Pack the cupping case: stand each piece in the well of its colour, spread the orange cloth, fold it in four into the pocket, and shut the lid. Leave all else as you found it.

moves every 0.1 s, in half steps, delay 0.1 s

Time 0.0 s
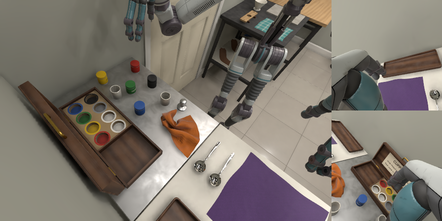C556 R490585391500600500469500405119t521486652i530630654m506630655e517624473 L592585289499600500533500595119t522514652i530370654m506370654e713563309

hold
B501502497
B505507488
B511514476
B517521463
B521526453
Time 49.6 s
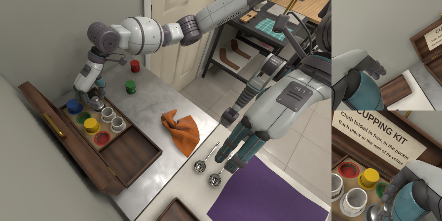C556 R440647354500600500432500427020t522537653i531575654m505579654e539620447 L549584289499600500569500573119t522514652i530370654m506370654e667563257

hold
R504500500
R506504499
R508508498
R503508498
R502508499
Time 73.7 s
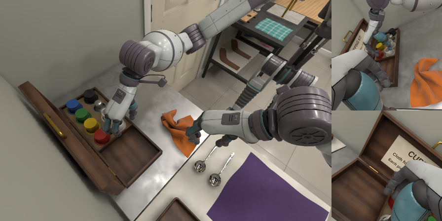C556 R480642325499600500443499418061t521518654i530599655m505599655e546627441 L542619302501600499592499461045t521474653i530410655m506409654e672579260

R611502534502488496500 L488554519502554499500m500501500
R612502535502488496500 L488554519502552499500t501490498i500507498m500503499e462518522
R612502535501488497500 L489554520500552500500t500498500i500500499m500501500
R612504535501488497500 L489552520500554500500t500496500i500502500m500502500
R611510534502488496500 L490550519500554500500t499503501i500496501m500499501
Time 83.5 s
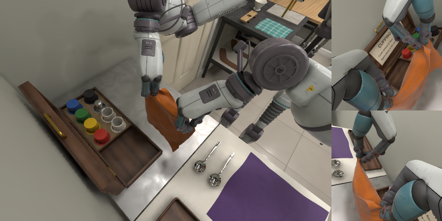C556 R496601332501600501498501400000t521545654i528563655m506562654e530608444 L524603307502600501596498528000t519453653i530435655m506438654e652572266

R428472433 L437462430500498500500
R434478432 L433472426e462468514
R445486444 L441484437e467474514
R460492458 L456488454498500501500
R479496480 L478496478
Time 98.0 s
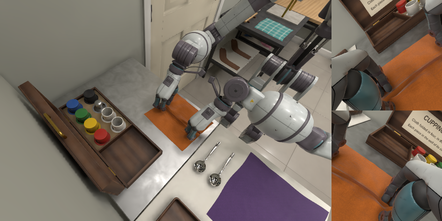C556 R515665364500600500434500425015t522539653i529576654m506574654e583645480 L545665332500600501577500564017t521463653i529425655m506427654e665620288

Rt500503500i500497500m500496500 Lt500495500i500505500m500505500
R497512499t500503500i500497500m500496500 Lt500495500i500505500m500505500
Rt500504500i501497500m500496500 Lt500495500m500505500
Rt500504500i501497500m500496500 Lt500494500i500505500m500505500
Rt500505500i500497500m500496500 Lt500494499i500505500m500505500
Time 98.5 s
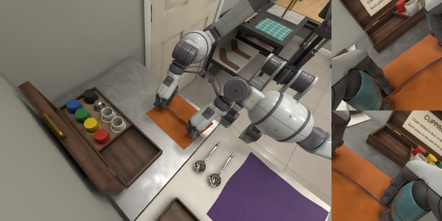C556 R515665364500600500434500425007t522542653i530570654m506568654e583645480 L546665332500600501577499564005t521458654i529431655m506434654e665620288

R497514499t500505500i500497501m500496501 Lt500493499m500505500
Rt500506500i500497501m500496501 Lt501493499i500505500m500504500
Rt500507499i500496500m500495500 Lt501494498i500503499m500501499
Rt500507500i500495500 L501514497t501487496i500507497m501503498
R498514501t500503499i500494499 Lt502479493i500511495m501506497
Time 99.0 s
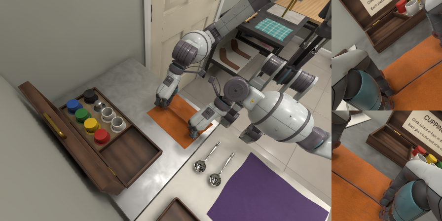C556 R515665364500600500434500425000t522544654i530566655m506563655e583645480 L545665332500600501577499564000t521456654i530435655m506437654e665620288

Rt500504499m500499499 Lt502478493i500513495
R497514499t500511497i500494498m500495498
Rt501518495i499491497m500494498 L499514498
Rt502523493i499489495m500493497
hold
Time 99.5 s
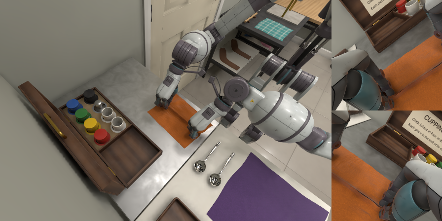C556 R515665364500600500434500425000t522545654i530564655m506560654e583645480 L546665332500600501577500564000t521455654i531436655m506437654e665620288

Ri499488495m501495497
hold
hold
R497498499 L499500498
R495482498 L498484497
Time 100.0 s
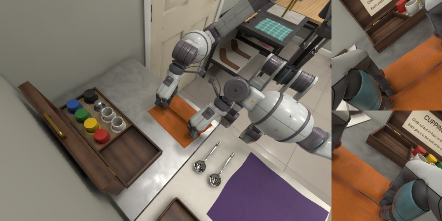C556 R515665364500600500434501425000t522546654i530565655m506560654e582645480 L546665332500600501577499564000t521455654i531436655m506437655e665620288

R494462497 L497464495
R494448497500500500500 L497448495
R496454498 L501454497
R497466499 L499466498e490484490
R500484500 L499484498
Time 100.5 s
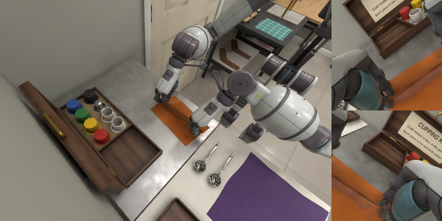C556 R514654363500600500434500425000t522546654i530565655m506560654e577643478 L545654331500600501577500564000t521455654i531436655m506437655e663617286

hold
hold
hold
R487486489497498502500 L488486491498498504500
R470470476492498507500 L474468478493498508500
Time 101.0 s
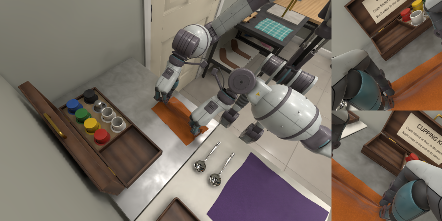C556 R513652362500600500434500425000t522546654i530565655m506560654e576643477 L544652331499600500577500564000t521455654i531436655m506437655e662616285

R451450461488498511500 L454446464489496513500
R441442453485496513500 L445438455486496515500e469466490
R436432449483496514500 L438430452484494516500e466460489
R437434450483496514500 L442432455484494516500e469462490
R451450461485498513500 L459454468486496515500e479478496
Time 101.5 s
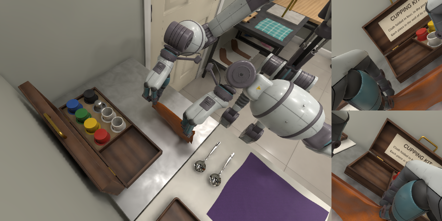C556 R498636350489599487437483424000t522546654i530565655m506560654e567640468 L530636319487598488573518566000t521455654i531436655m506437655e654607283

R468476477486498512500 L478480485489498513500e495494498
R499514503488498511500 L505518509491498512500e512518505
R525546527488498511500 L526546529489500513500e524532510
R541570544487500510500 L542574545488500511500e534548515
R544572549487500510500 L545574548488500511500e536548519
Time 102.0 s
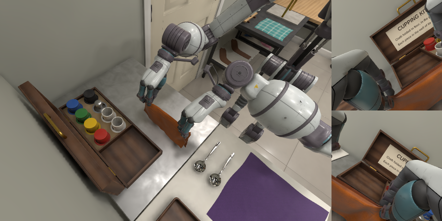C556 R498641351481595476440469426000t522546654i530565655m506560654e576644474 L531641321477595478569532565000t521455654i531436655m506437655e657612285

R543568547491500508500 L542568545493500508500e532542521
R541568544496500505500 L540564542e527536519
R540560542 L539558540e523532519
R540554542502500499500 L540554542501500497500e520530519
R541548544503500498500 L540546542502500496500e517528518
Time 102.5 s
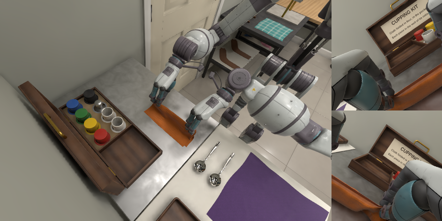C556 R508656362477593472442464427000t522546654i530565655m506560654e596646488 L541656332474593475568536564000t521455654i531436655m506437655e664621289

R541542544504500495500 L541540544504500495500e517526518
R538528538506500494500 L536528539503500494500e513520515
R529516532506500494500 L530516533505500493500e507514512
R518510520505500497500 L517508518
hold
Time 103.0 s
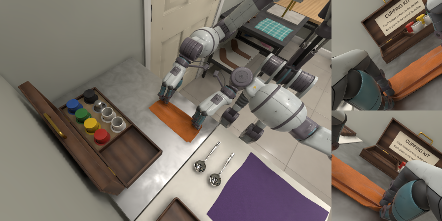C556 R517662371480595476440469426000t522546654i530565655m506560654e604644497 L549662341478595479569531565000t521455654i531436655m506437655e667626293

hold
L500500500
hold
R500500500502500496500t501518494i500489496m500496498 L501500502503500498500t502482494i498510496m500505497
R500502500509500492500t500509496i500497498m500504499 L500500500508500493500t501491497i499502498m500498499
